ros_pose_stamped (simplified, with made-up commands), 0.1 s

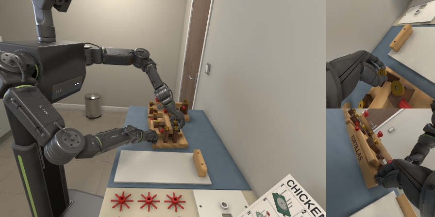R 502 128 896, 41 30 -86, 36 81 45, 0, tips 15 44 101, 23 51 108, 5 37 103, -9 36 48, -19 35 43. L 605 183 981, 0 0 -100, -100 1 0, 14, tips 13 -24 104, 20 -50 105, 0 -52 104, -8 -35 47, -18 -35 42. Base. Camera 672 -680 1469, -16 90 -41, 97 21 10
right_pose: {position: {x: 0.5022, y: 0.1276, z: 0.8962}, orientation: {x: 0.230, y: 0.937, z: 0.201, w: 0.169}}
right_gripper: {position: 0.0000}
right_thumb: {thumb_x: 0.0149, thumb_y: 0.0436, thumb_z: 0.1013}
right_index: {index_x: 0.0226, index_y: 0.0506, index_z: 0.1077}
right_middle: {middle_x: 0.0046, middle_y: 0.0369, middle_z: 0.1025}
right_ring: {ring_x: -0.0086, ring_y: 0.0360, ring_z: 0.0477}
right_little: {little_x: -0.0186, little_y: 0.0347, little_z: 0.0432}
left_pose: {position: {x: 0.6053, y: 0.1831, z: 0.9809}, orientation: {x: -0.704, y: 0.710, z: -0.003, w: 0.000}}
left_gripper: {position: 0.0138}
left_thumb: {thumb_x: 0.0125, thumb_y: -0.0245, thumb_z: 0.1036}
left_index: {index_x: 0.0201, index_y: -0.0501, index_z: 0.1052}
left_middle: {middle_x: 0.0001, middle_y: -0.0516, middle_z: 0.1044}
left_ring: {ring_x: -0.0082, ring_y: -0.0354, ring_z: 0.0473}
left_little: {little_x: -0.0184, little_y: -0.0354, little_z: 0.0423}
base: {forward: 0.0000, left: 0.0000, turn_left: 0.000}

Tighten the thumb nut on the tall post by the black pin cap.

right_pose: {position: {x: 0.5051, y: 0.1269, z: 0.8808}, orientation: {x: 0.230, y: 0.940, z: 0.185, w: 0.170}}
right_thumb: {thumb_x: 0.0139, thumb_y: 0.0465, thumb_z: 0.0998}
right_index: {index_x: 0.0180, index_y: 0.0351, index_z: 0.1027}
right_middle: {middle_x: 0.0046, middle_y: 0.0363, middle_z: 0.1025}
right_ring: {ring_x: -0.0086, ring_y: 0.0357, ring_z: 0.0489}
right_little: {little_x: -0.0176, little_y: 0.0342, little_z: 0.0451}
left_pose: {position: {x: 0.6076, y: 0.1856, z: 0.9799}, orientation: {x: -0.660, y: 0.751, z: -0.002, w: 0.001}}
left_gripper: {position: 0.0000}
left_thumb: {thumb_x: 0.0196, thumb_y: -0.0680, thumb_z: 0.0746}
left_index: {index_x: 0.0154, index_y: -0.0259, index_z: 0.0922}
left_middle: {middle_x: 0.0037, middle_y: -0.0309, middle_z: 0.0920}
left_ring: {ring_x: -0.0082, ring_y: -0.0363, ring_z: 0.0465}
left_little: {little_x: -0.0180, little_y: -0.0350, little_z: 0.0424}
base: {forward: 0.0001, left: 0.0001, turn_left: 0.000}
